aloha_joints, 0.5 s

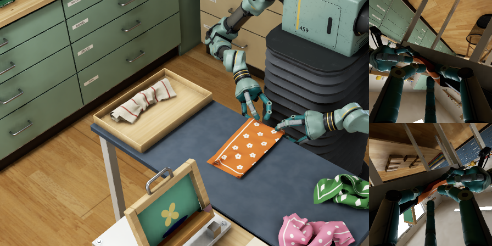R joints 5 39 -37 138 -153 50 133, 360 -29 1, 47 80 -37, -27 53 80, 33, tips 0 -25 147, 22 12 147, -21 12 147. L joints 1 44 -32 137 -143 45 127, 360 62 -3, 46 -80 -37, 27 53 -81, 22, tips 0 19 145, 17 -9 145, -17 -10 145. Torso joints 301. Base. Camera 1594 852 1324, -53 -53 -66, -68 73 -5
[0.010, 0.763, -0.553, 2.385, -2.491, 0.789, 2.218, 0.16, 0.000, 0.019, 0.145, 0.017, -0.009, 0.145, -0.017, -0.010, 0.145, 0.083, 0.686, -0.653, 2.404, -2.676, 0.872, 2.324, 0.23, 0.000, -0.025, 0.147, 0.022, 0.012, 0.147, -0.021, 0.012, 0.147, 0.301, 0.000, 0.000, 0.000]

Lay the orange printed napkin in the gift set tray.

[0.012, 0.778, -0.543, 2.388, -2.470, 0.783, 2.217, 0.00, 0.000, 0.004, 0.139, -0.001, 0.000, 0.136, 0.001, 0.001, 0.137, 0.085, 0.698, -0.646, 2.402, -2.656, 0.863, 2.321, 0.10, 0.000, -0.015, 0.145, 0.011, 0.006, 0.143, -0.009, 0.005, 0.143, 0.301, 0.000, 0.000, 0.000]
